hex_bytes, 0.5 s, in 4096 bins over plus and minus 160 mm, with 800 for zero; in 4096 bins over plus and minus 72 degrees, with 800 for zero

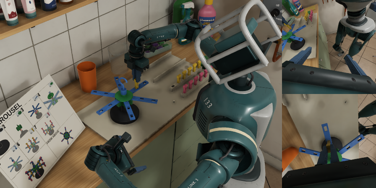R -24 911 1234, -1 100 0, 72 1 -69, 11. L -27 906 782, 53 60 61, 48 38 -79, 110. Base. Camera 1091, 0 63 78, 100 0 0

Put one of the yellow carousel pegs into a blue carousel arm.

7FF7F78E8800800800FF2800800800800800800000800800800
